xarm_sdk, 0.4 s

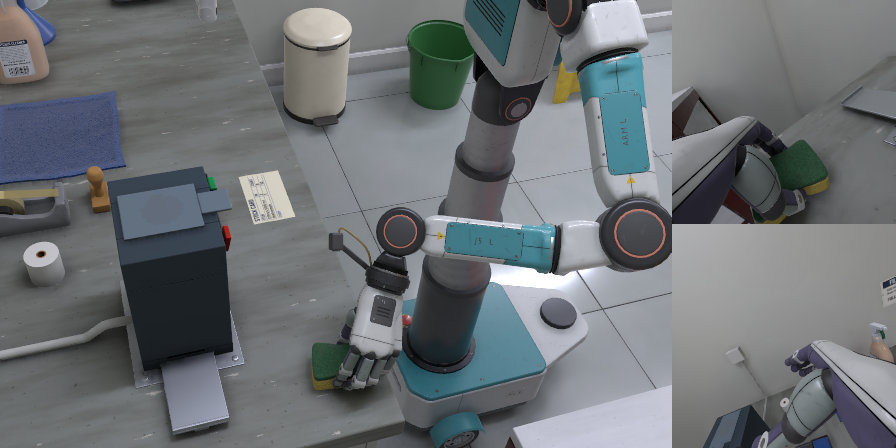R 511 -29 455, 39 81 -43, 91 -41 4, 93, tips 15 -10 122, 21 103 119, 4 105 123, -13 105 119, -28 101 98. L 453 442 25, 35 0 -94, -28 -95 -10, 47, tips 17 -13 123, 21 -75 123, 4 -75 123, -13 -70 120, -28 -71 108. Camera 704 1041 1004, -24 -65 -72, -95 30 5
right.set_servo_cartesian([510.7, -29.3, 454.9, 174.8, -64.2, 70.3])
right.set_gripper_position(850)
right.move_thumb(14.8, -9.7, 122.0)
right.move_index(21.3, 103.4, 119.1)
right.move_middle(3.9, 105.1, 122.9)
right.move_ring(-12.6, 105.4, 119.5)
right.move_little(-28.4, 101.5, 98.4)
left.set_servo_cartesian([452.8, 442.2, 24.6, -173.8, -19.6, -18.6])
left.set_gripper_position(431)
left.move_thumb(17.0, -13.0, 122.6)
left.move_index(21.0, -74.9, 123.2)
left.move_middle(4.1, -75.5, 123.3)
left.move_ring(-12.7, -69.9, 119.7)
left.move_little(-27.9, -70.6, 107.8)

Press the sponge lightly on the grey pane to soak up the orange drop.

right.set_servo_cartesian([510.7, -29.3, 454.8, 174.7, -64.2, 70.3])
left.set_servo_cartesian([453.0, 441.8, 25.2, -173.8, -19.6, -18.6])
left.set_gripper_position(299)
left.move_thumb(15.3, -17.4, 121.7)
left.move_index(21.0, -71.9, 122.4)
left.move_middle(4.2, -74.9, 123.2)
left.move_ring(-12.5, -67.4, 119.2)
left.move_little(-27.6, -69.8, 107.8)
